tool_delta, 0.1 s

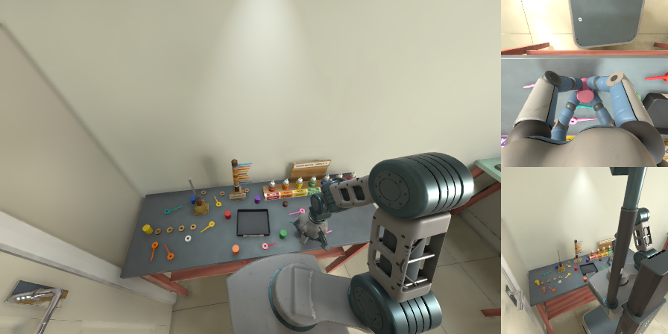R 238 750 300, 0 100 0, -80 0 60, 21, tips 0 -18 155, 19 0 157, 0 22 157, -21 0 157. Base. Camera 789, 0 73 68, 100 0 0

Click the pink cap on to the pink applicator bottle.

R471497491500500500485t500532477i449500452m500448452r552500451 B500500500
